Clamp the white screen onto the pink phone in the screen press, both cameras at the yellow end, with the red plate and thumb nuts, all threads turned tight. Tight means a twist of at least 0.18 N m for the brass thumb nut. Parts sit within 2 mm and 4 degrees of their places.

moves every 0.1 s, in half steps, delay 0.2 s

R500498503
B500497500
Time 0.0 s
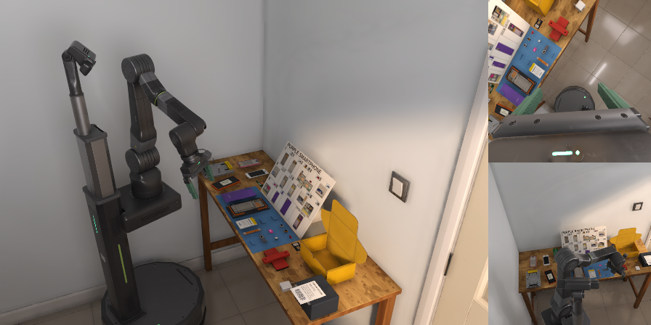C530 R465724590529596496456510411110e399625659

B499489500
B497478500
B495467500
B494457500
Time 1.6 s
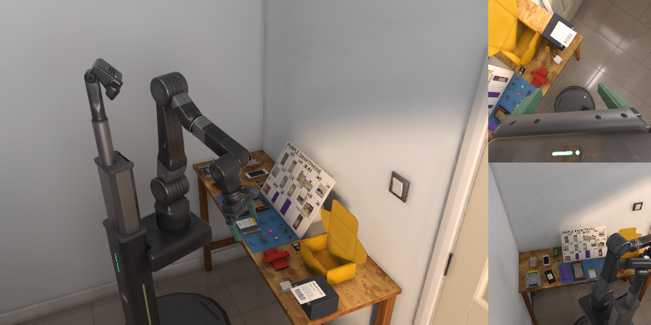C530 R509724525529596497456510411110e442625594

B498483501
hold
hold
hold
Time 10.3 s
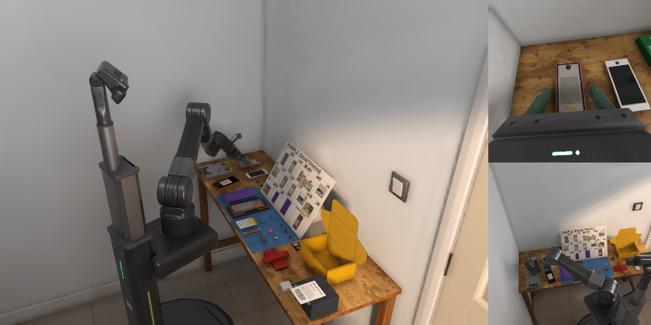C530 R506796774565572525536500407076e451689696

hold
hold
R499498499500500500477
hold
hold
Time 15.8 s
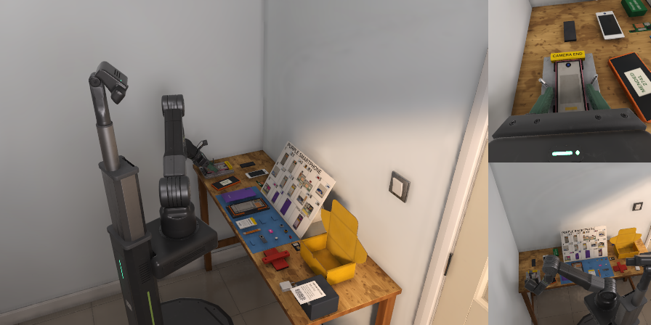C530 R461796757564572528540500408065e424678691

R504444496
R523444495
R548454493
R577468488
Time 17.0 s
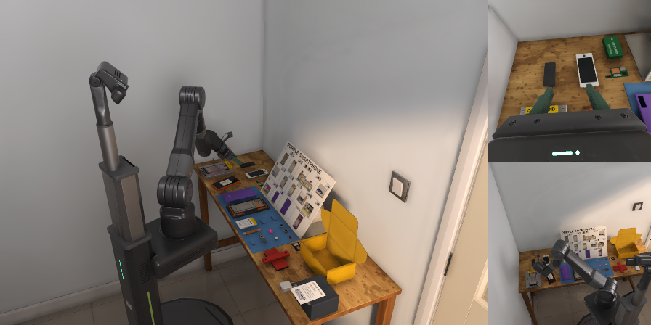C530 R500782749564572528541500409065e453666682

R547504480500498500500
R532502487
R519500491
hold
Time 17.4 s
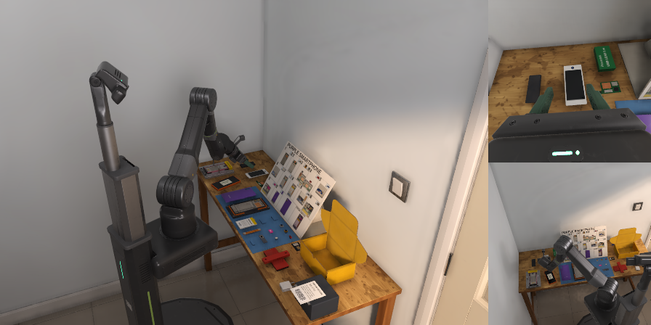C530 R512784745563572528541500409065e461666680

hold
hold
hold
R500498497
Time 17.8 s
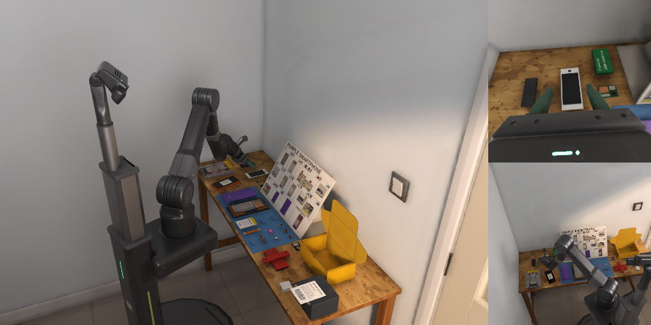C530 R514785744563572528541500409065e462666680

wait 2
R504508499
R508520500
R514536503
R517544503
R513542502501498501500
R506534500
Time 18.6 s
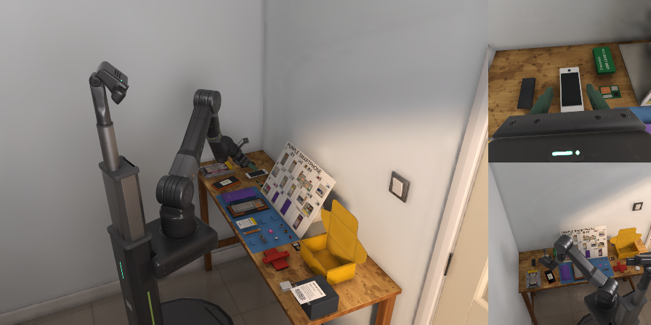C530 R515789745563572528541500409065e464670682

R501526499500500500500
R500516497
R500508497
hold
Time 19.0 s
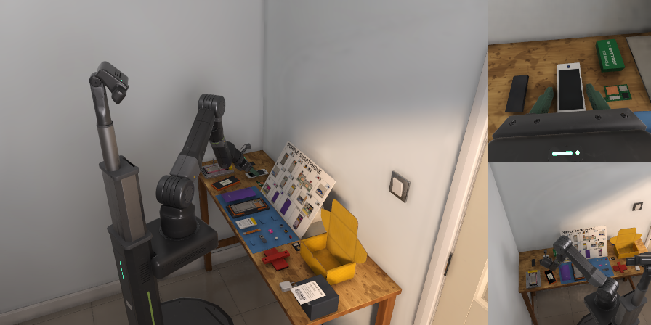C530 R517797746563572529542500409065e468676685

hold
R500498497500500500486
hold
hold
hold
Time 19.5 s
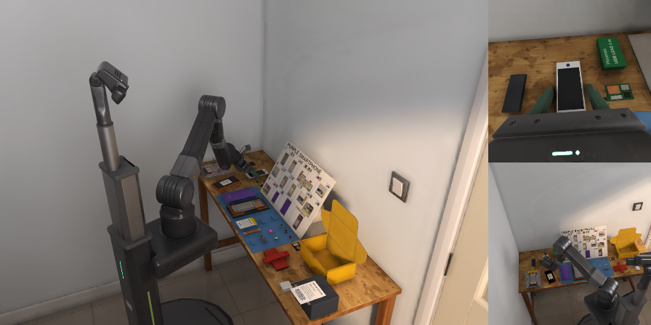C530 R517799745563572529542500409065e468677686

hold
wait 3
R499486499
R496472498
R480456502
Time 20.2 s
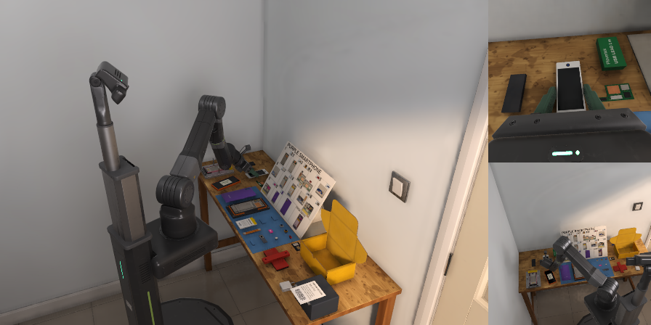C530 R517798746563572528542500409054e468677685

R462448509
R440440518501502499500
R426440520
R416444518
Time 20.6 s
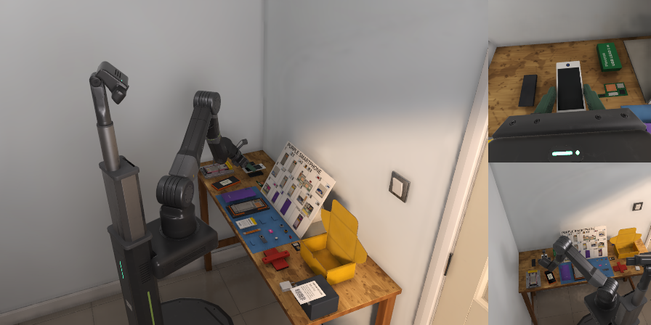C530 R512789747563572529542500409054e463671684

R413452518
R407468518
R405484518500502500500
R403500517
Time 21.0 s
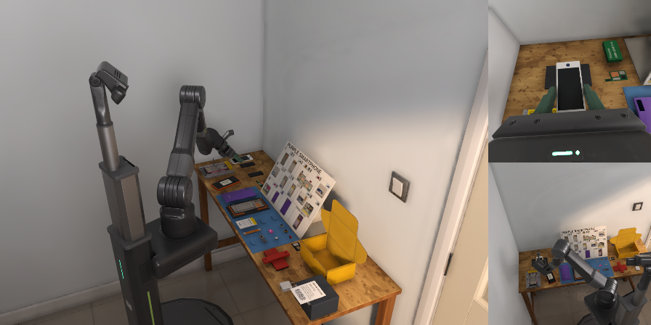C530 R491778752563572529541500409054e444663682

R405514515500502500500
R412520511
R423518509
R440516504
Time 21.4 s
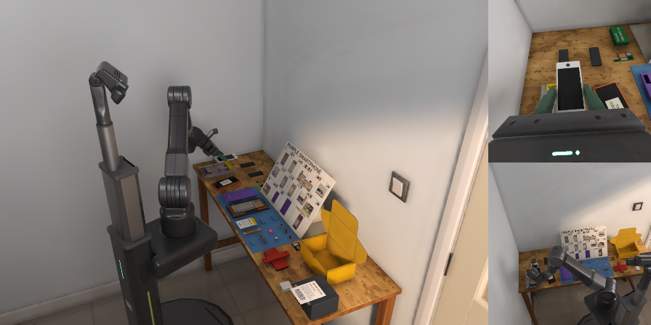C530 R473780755564572528540500408054e434665683

R458514501499500501500
R477512499
R493510498
hold
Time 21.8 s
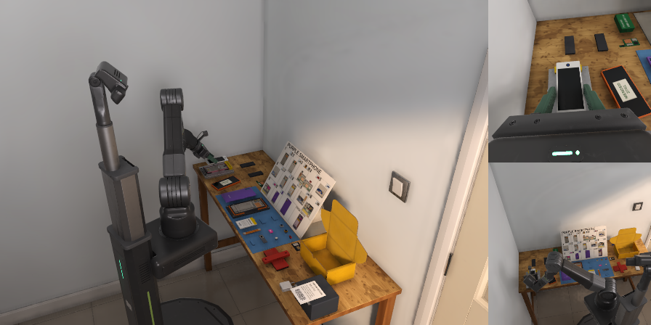C530 R461783756564572527540499408054e425668685

R501500499
hold
hold
hold
hold
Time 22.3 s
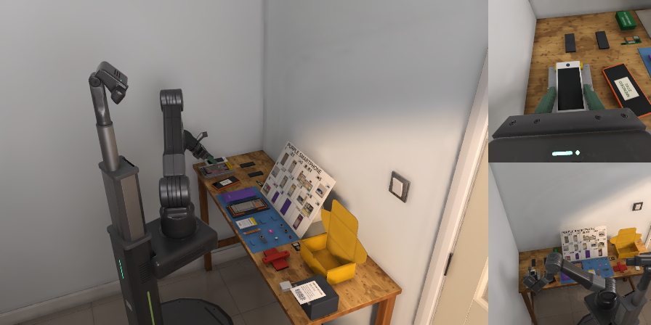C530 R461784757563572527540499408054e424669686

hold
R500510497
R497520497
R499528499
R499530499
R500528497
R500524497
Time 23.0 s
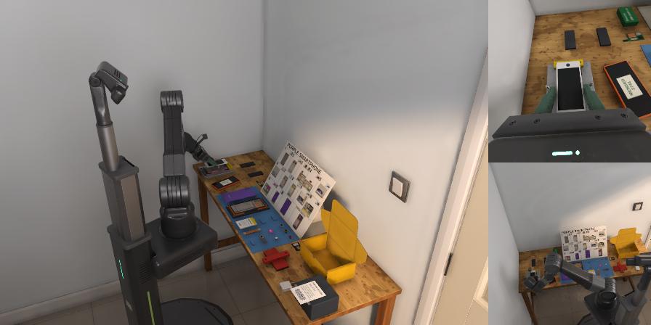C530 R460788757563572527540499408054e424672688

R500516497
R500510497501502501506
hold
R500500497500500500500
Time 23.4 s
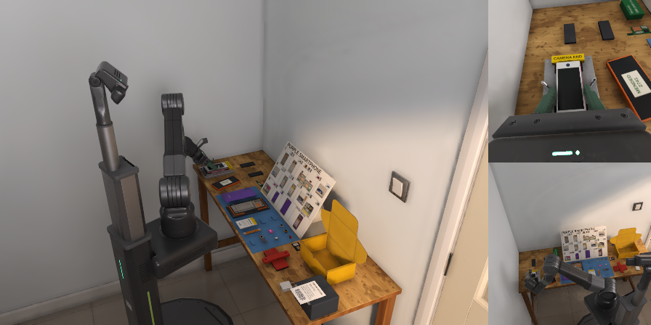C530 R461794757564572527540499408054e424676690

R500498497
hold
hold
R500484497
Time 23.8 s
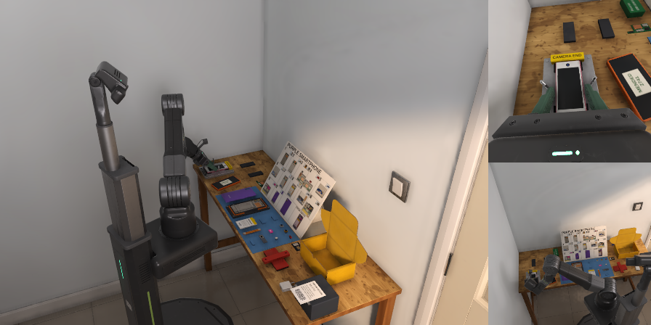C530 R461795756563573527539500408060e424676691

R501468499
R502450496
R507440490501502499500
R534444466501510499500
R563458441503516497500
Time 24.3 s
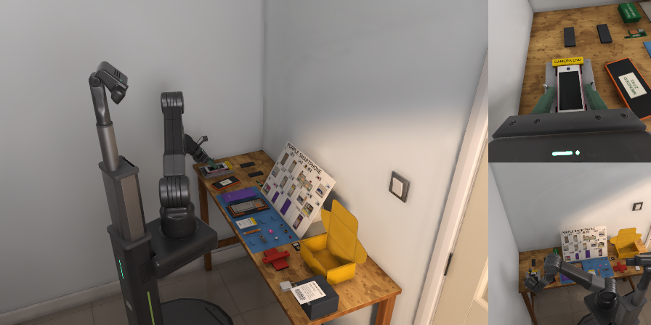C530 R461789756563573527539500408060e424672688

R578470422503520497500
R579478415501520499510
R576482412501522499500
R574486409503522497500
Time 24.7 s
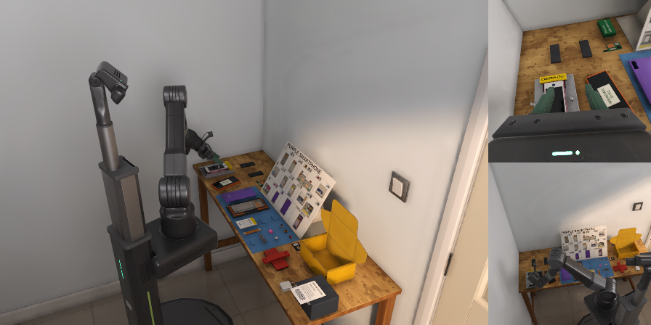C530 R472780746567571521530501405060e430663682

R568490406503522497500
R565492403501522499500
R564494402500522500500
R563496400500522500500
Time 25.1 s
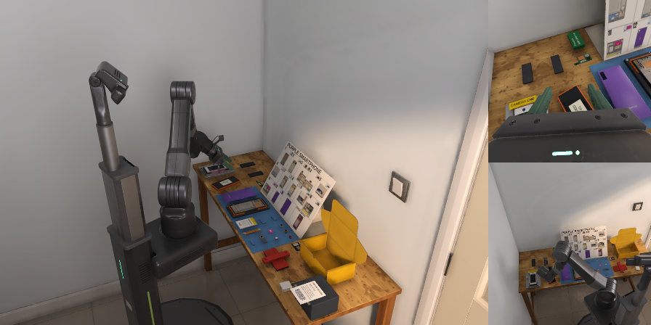C530 R488777727570570512515502401070e440657676

R557500397499522499500
R553502396499522499500
R552504394500524500500
R550504393501524501500
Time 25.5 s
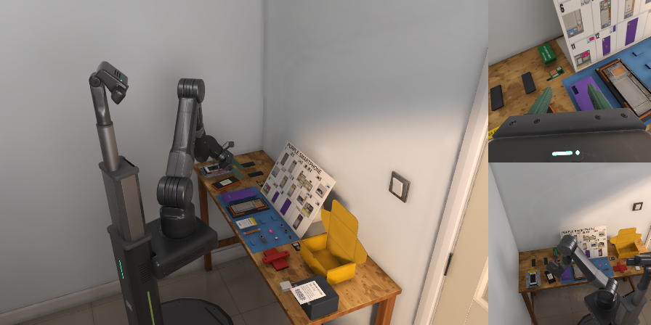C530 R503776703571570499497502400070e452652669

R546506391501524501500
R543506391500526500500
R540508391499526501500
R539508389499526501500
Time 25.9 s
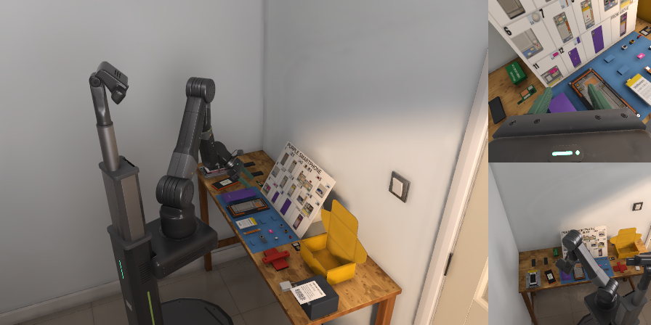C530 R513778684570571489481503402070e461650665

R535508388500528503500
R532508388501528501500
R529508388501530501500
R528508386499530501500
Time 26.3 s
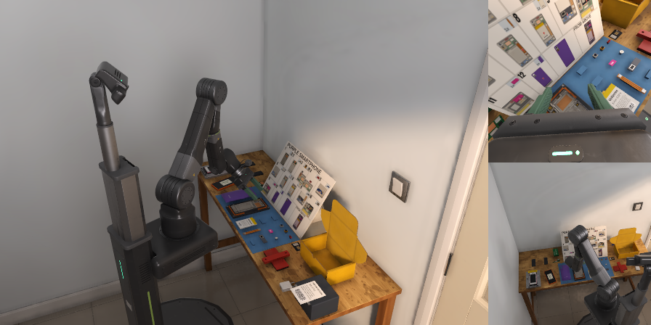C530 R521780660565572475462502407070e472649658

R524506385499530501500
R519506386500532503500
R515506384503532503500
R512508384501532501500
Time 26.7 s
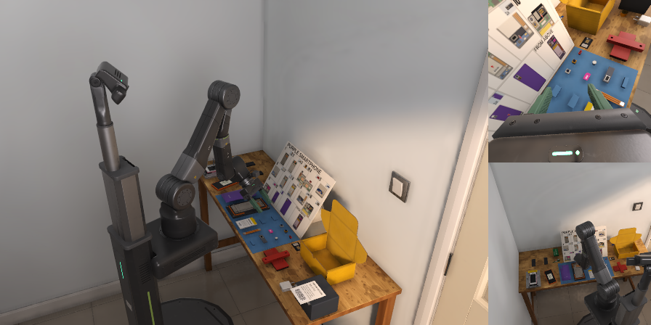C530 R528781636557572462443502418070e485650648

R508510386500534503500
R504510387501534504500
R502508391503532503500
R499508400503530503500
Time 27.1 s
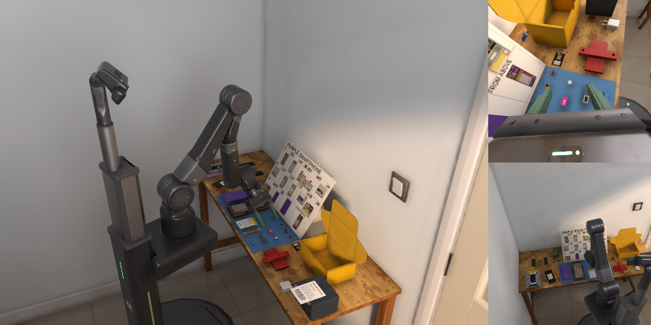C530 R531783611545574450425501434070e497650634

R497508418501524501500
R496504438501520501500
R496502460500512500500
R496500479500508500500
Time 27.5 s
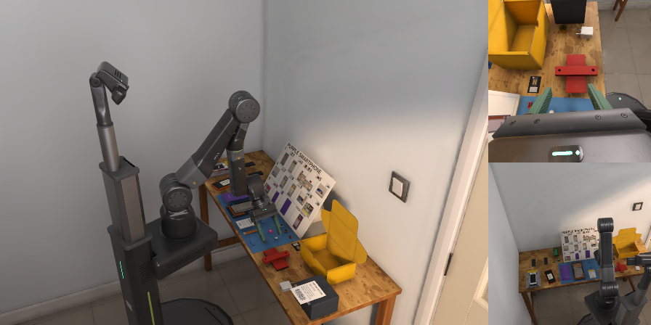C530 R532786590531576443412500452070e505651619

R497500491
hold
hold
hold
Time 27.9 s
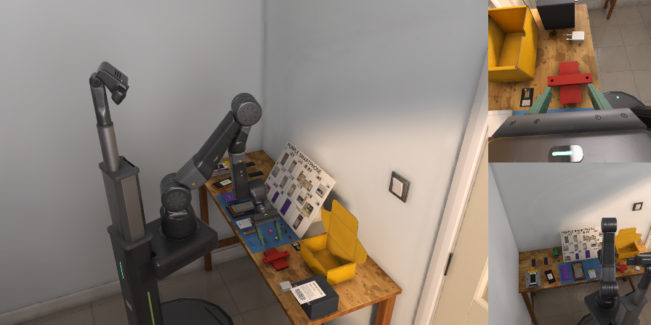C530 R531786584527577442409500458070e506651614

hold
hold
R497498503
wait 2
R497500500
hold
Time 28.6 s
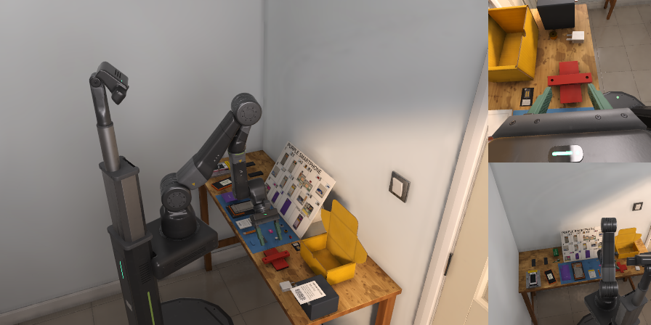C530 R531786585527577442409500458070e506651615

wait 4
R500508497
R503520492
R506536486
R506546483
R503544489
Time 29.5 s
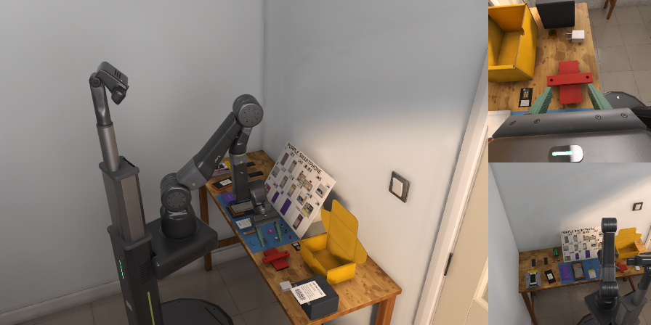C530 R532788584527577442409500458070e508653614

R502536496
R499526499
R497516500
R497506500
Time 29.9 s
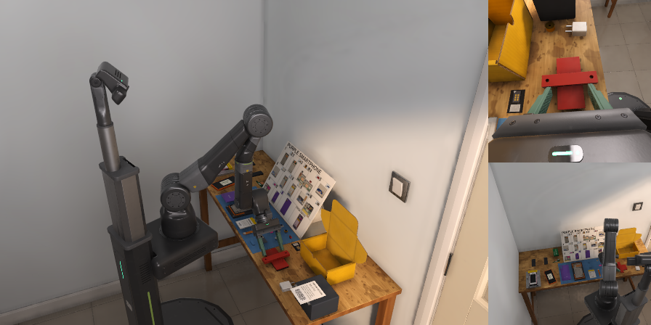C530 R533797581527577441409500458070e517662611

hold
hold
R497500500500500500480
hold
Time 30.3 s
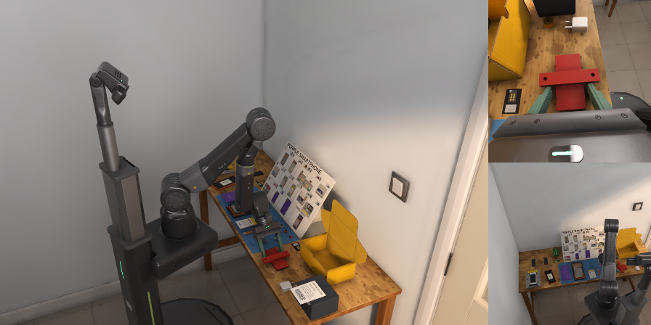C530 R533800581527577442409500458070e519665610

hold
R499498501
hold
hold
hold
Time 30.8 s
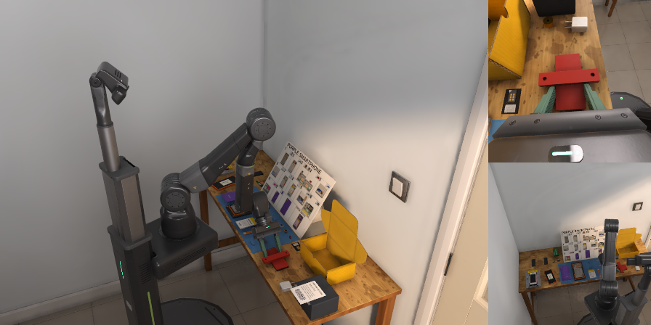C530 R533800581527577442409500458055e519665611

hold
R497484500
R497472506500498500500
R499462534499490499500
R499460566499482499500
R497464593499474499500
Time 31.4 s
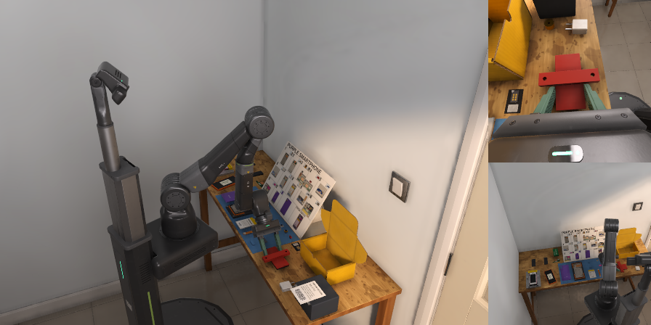C530 R533797582527577442409500458055e517662611

R495472606499470499500
R491478610499468499500
R486480611500468500500
R482480610500468500500
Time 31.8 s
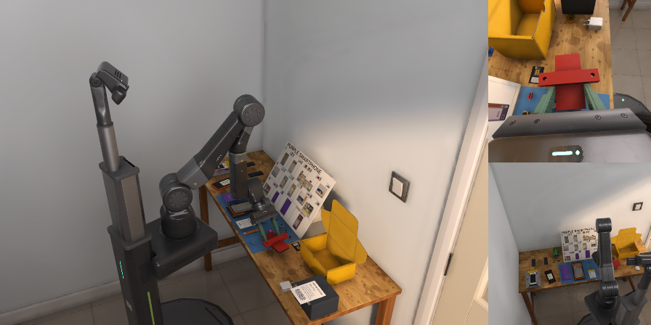C530 R532790603539576448420500440055e504655630

R479482610500468500500
R475482611500468500500
R471484609500470500500
R470484608501470499500
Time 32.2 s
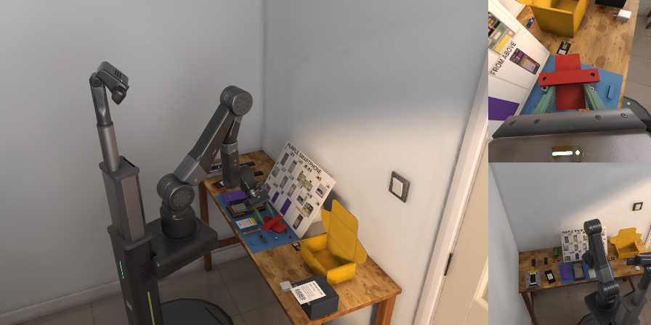C530 R529787624549576457434500425055e494652641

R468484606501470499500
R464484605501470499500
R461486605500470500500
R458486605500472500500
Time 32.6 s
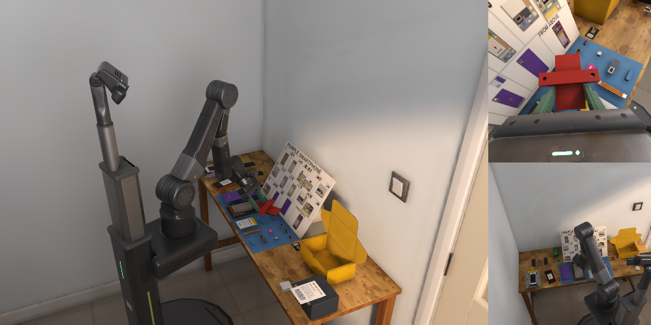C530 R523783647557576469453500412055e480650653

R458484605501474499500
R457484603501474499500
R456486602501474499500
R453488602501474499500
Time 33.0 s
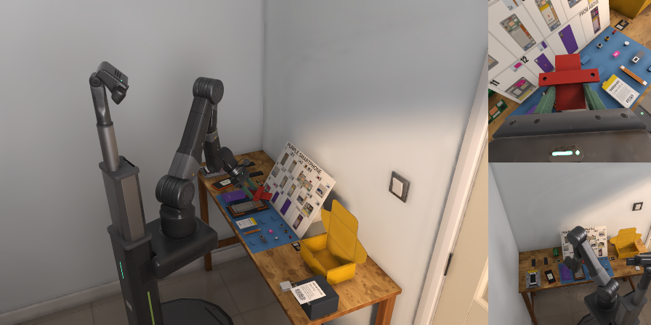C530 R513780673563576484474500403055e463649662

R450488602501476499500
R449490600500476500500
R447492599500476500500
R445494596501478499500
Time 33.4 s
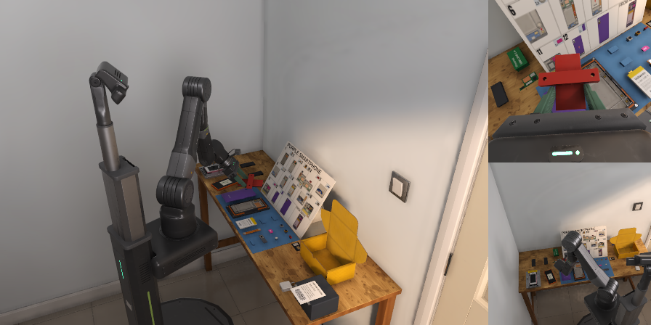C530 R503778692565576495491501400055e454649666

R442494596501478499500
R440496594500478500500
R438500591500478500500
R433502590500480500500
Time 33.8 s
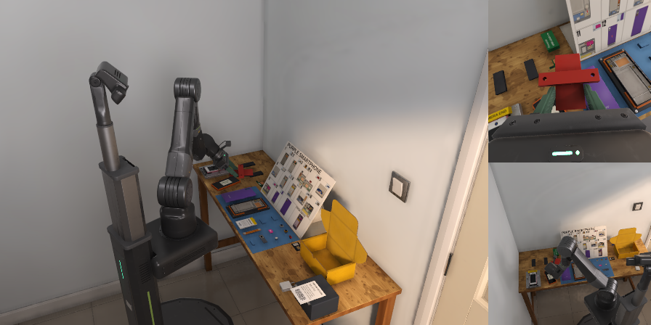C530 R491777714565576505507501400055e444652671

R432504588500480500500
R431508587500480500500
R429512583500480500500
R432514574500482500500
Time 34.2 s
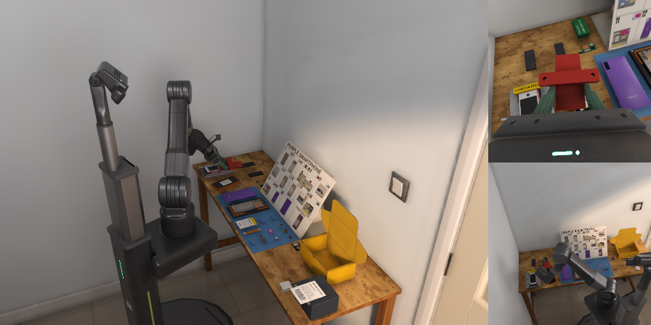C530 R477778734563576515523500403055e434657677

R438516566501484501500
R452518551501488501500
R465518536500490500500
R481514518
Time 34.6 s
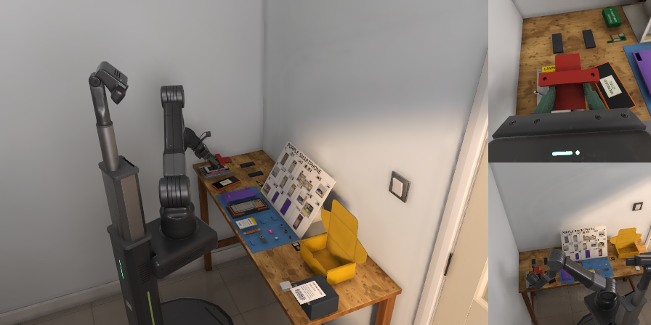C530 R462782750560577522535500406055e426665683

R493510504
hold
hold
hold
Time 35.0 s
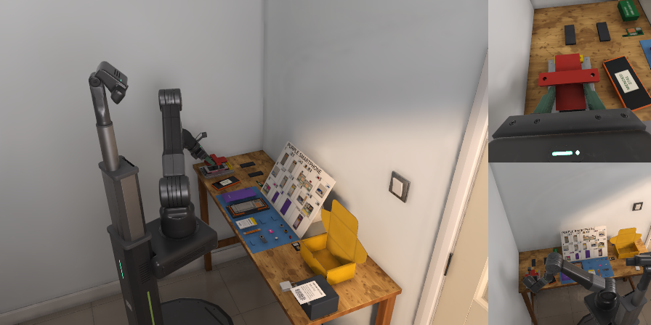C530 R457786756559577525539499408055e423669686

hold
hold
R502496496
R503496494
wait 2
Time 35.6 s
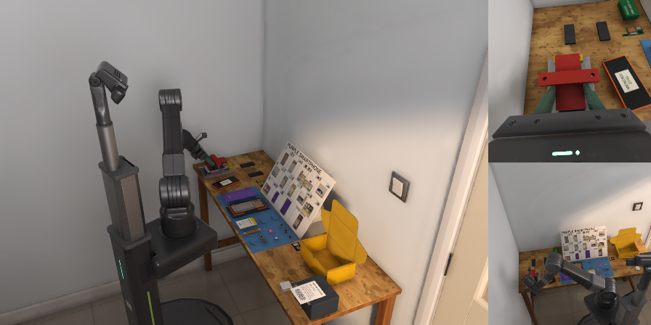C530 R458786755559577525539499408055e423669685

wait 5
R499498499
R499502499
R499506499
R500508497
R500508497
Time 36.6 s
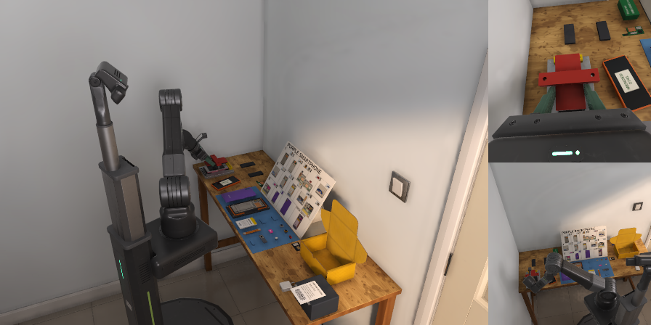C530 R458787755559577525539499408055e423669686

R500508497
R500506497
R500506497
R500508497
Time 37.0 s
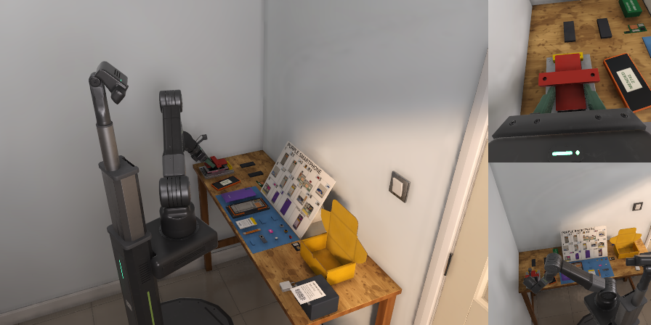C530 R458789755559577525539499408055e423671687

R500508497
R500506497
R500506497
R500508497
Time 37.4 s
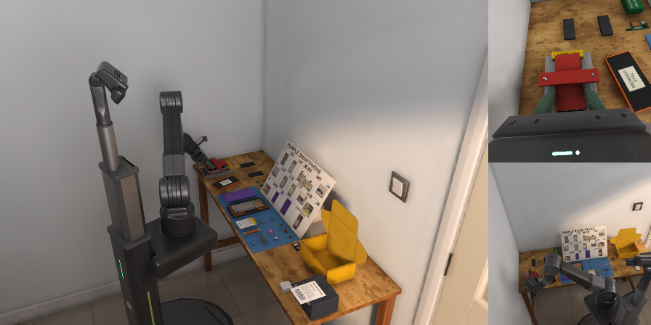C530 R458792755559577525539500408055e423672688

R499506499
R499502499
R500500497501500499510
R501498499501500499508
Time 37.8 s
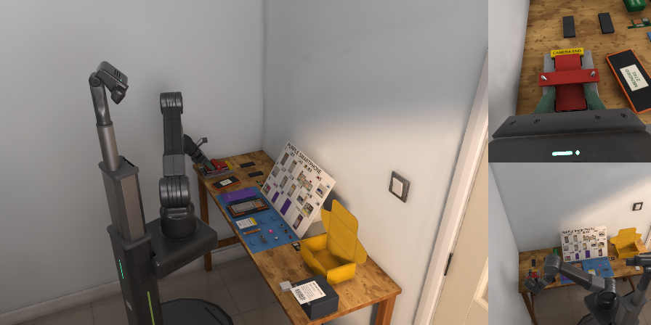C530 R458794755559577525539499408055e423674689

R500498497500500500500
hold
hold
hold
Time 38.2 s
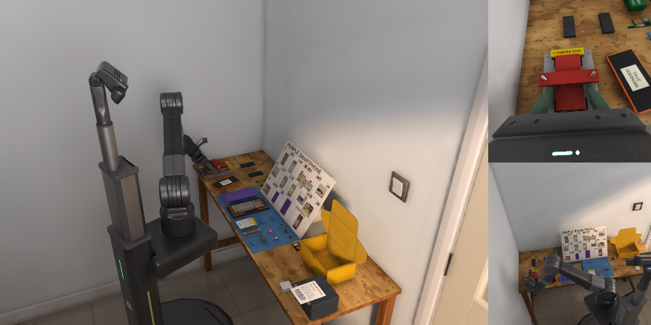C530 R458794755559577525539499408065e423674689

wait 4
R501484499
R501468499
R500448497
R503434494
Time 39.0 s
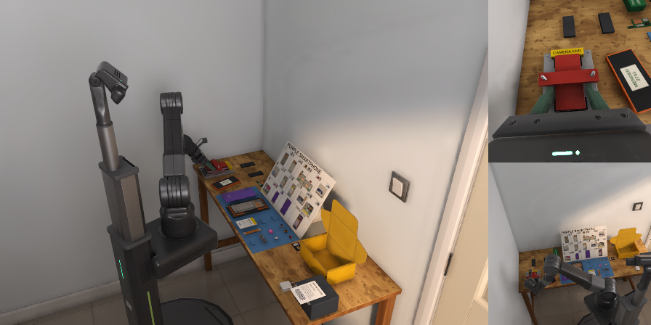C530 R458792755559577525539500408063e423672688

R519420482500504500500
R536414469500506500500
R554416455500510500500
R564426445499512501492
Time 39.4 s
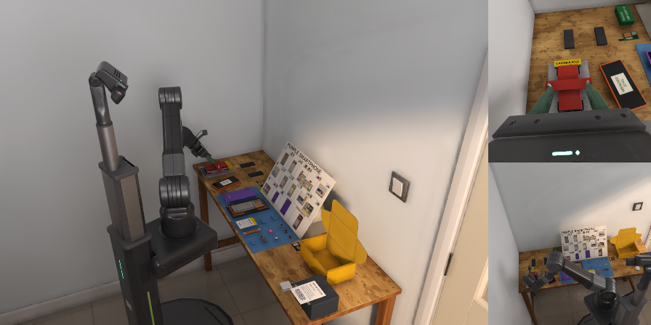C530 R459780754559577524539499408063e424664682

R573436440499512501500
R576442437500512500500
R577448433500514500500
R576450432500514500500
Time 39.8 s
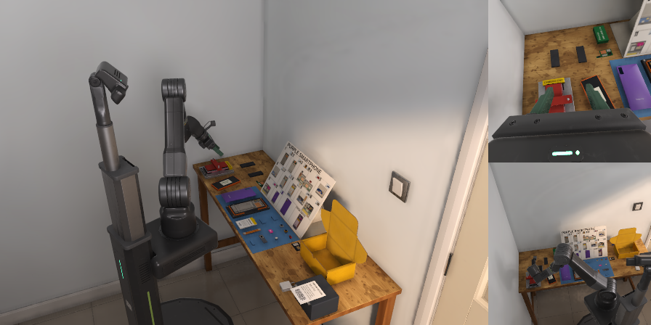C530 R473764744560577520532499405063e432651671

R576452429500514500500
R576454429501514499500
R576454429501514499500
R575454427501514499500
